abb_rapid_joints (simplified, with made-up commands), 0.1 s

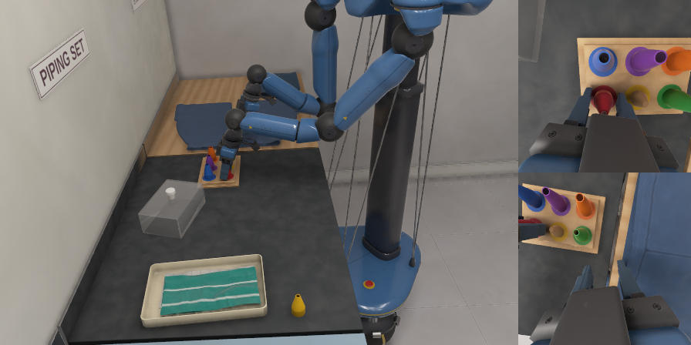R joints 19 -9 139 0 -111 -8, 378 -318 917, 29 -10 -95, -20 -98 4, 46. L joints -41 33 68 0 -85 0, 535 -180 838, 20 -16 -97, -66 -75 -1, 46. Torso joints 656. Base. Camera 1080 1098 1692, -40 -75 -53, -86 51 -6
T_ROB_R: MoveAbsJ [19.0,-9.4,138.9,0.0,-111.4,-8.1], v10, fine, tool0;
T_ROB_R: g_MoveTo 46.2;
T_ROB_L: MoveAbsJ [-41.2,32.5,67.6,-0.4,-85.2,-0.2], v10, fine, tool0;
T_ROB_L: g_MoveTo 46.5;
Set_torso [655.6];
Set_base [0.0,0.0,0.0];

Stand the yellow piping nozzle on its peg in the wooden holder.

T_ROB_R: MoveAbsJ [20.3,-8.8,138.3,-0.3,-111.7,-9.6], v60, fine, tool0;
T_ROB_L: MoveAbsJ [-41.2,32.8,69.1,-0.4,-87.0,-0.2], v60, fine, tool0;
Set_base [0.0,0.1,0.0];
